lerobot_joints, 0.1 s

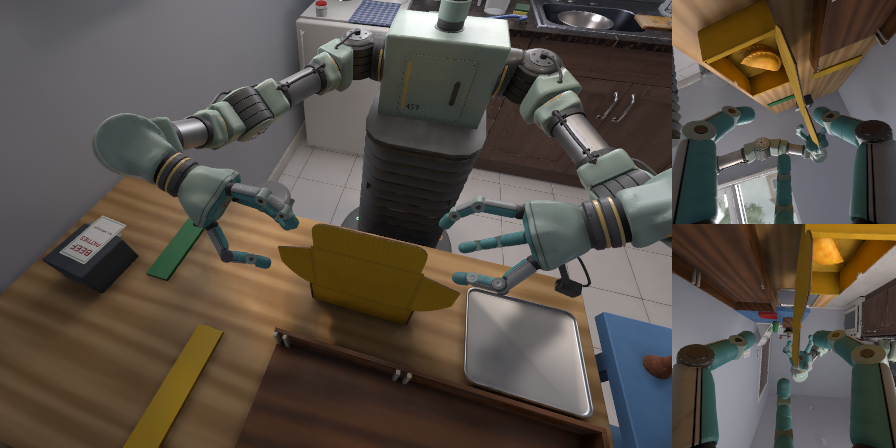R joints 85 29 -40 43 -111 122 10, 644 -184 256, 5 88 -47, -88 25 39, 74, tips 0 -45 147, 39 22 147, -39 22 147. L joints 78 29 -39 78 -112 109 25, 584 84 249, 6 -80 -60, 99 14 -10, 74, tips 0 45 146, 39 -23 147, -39 -22 147. Torso joints 266. Base. Camera 876 -21 630, -59 -18 -79, -29 96 0
{"right_j1.pos": 84.8, "right_j2.pos": 29.1, "right_j3.pos": -39.5, "right_j4.pos": 43.3, "right_j5.pos": -110.7, "right_j6.pos": 121.7, "right_j7.pos": 10.0, "right_grip.pos": 52, "right_thumb_x.pos": 0.0, "right_thumb_y.pos": -44.7, "right_thumb_z.pos": 146.7, "right_index_x.pos": 39.1, "right_index_y.pos": 22.3, "right_index_z.pos": 146.5, "right_middle_x.pos": -39.1, "right_middle_y.pos": 22.3, "right_middle_z.pos": 146.5, "left_j1.pos": 77.9, "left_j2.pos": 28.9, "left_j3.pos": -38.9, "left_j4.pos": 77.8, "left_j5.pos": -111.8, "left_j6.pos": 109.2, "left_j7.pos": 24.8, "left_grip.pos": 52, "left_thumb_x.pos": 0.0, "left_thumb_y.pos": 45.4, "left_thumb_z.pos": 146.5, "left_index_x.pos": 39.2, "left_index_y.pos": -22.7, "left_index_z.pos": 146.7, "left_middle_x.pos": -38.7, "left_middle_y.pos": -22.4, "left_middle_z.pos": 147.0, "t1.pos": 265.9, "forward.pos": 0.0, "left.pos": 0.0, "turn_left.pos": 0.0}

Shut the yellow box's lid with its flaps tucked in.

{"right_j1.pos": 84.8, "right_j2.pos": 29.1, "right_j3.pos": -39.5, "right_j4.pos": 43.3, "right_j5.pos": -110.7, "right_j6.pos": 121.7, "right_j7.pos": 10.0, "right_grip.pos": 52, "right_thumb_x.pos": 0.0, "right_thumb_y.pos": -44.7, "right_thumb_z.pos": 146.6, "right_index_x.pos": 39.4, "right_index_y.pos": 22.1, "right_index_z.pos": 146.8, "right_middle_x.pos": -39.4, "right_middle_y.pos": 22.1, "right_middle_z.pos": 146.8, "left_j1.pos": 78.3, "left_j2.pos": 27.6, "left_j3.pos": -36.8, "left_j4.pos": 69.6, "left_j5.pos": -109.6, "left_j6.pos": 109.8, "left_j7.pos": 28.6, "left_grip.pos": 52, "left_thumb_x.pos": 0.0, "left_thumb_y.pos": 44.6, "left_thumb_z.pos": 146.8, "left_index_x.pos": 39.6, "left_index_y.pos": -23.1, "left_index_z.pos": 147.0, "left_middle_x.pos": -38.6, "left_middle_y.pos": -22.2, "left_middle_z.pos": 147.0, "t1.pos": 265.9, "forward.pos": 0.1, "left.pos": 0.0, "turn_left.pos": 0.0}
